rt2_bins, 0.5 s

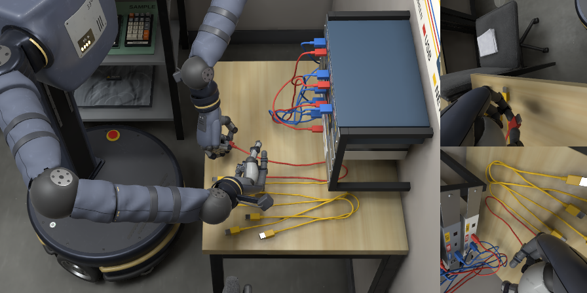R 586 -66 132, -17 98 7, 33 13 -94, 12, tips 15 28 125, 16 66 125, 6 43 75, -10 40 66, -22 39 60. L 498 -33 57, 59 33 -74, 11 87 47, 4, tips 18 -33 106, 18 -60 108, 6 -45 63, -10 -43 56, -22 -42 51. Camera 886 -827 1394, -26 49 -84, 90 43 -3

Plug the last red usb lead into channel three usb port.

0 114 134 122 112 91 191 223 128 128 128 128 128 128 128 128 128 128 128 128 128 128 128 131 134 140 166 125 71 255 128 128 128 128 128 128 128 128 128 128 128 128 128 128 128
